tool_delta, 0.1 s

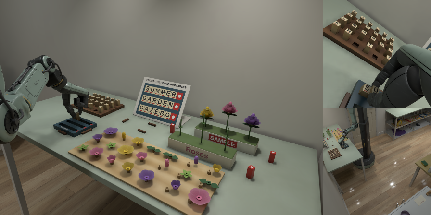R -371 394 882, -1 100 2, 60 -1 80, 2, tips 20 40 148, 21 69 150, 8 53 76, -14 51 68. Camera 445, 1 38 93, 100 -3 0

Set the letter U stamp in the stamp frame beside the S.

R500499506500500500498t502514496i503485494m500500500r500500500
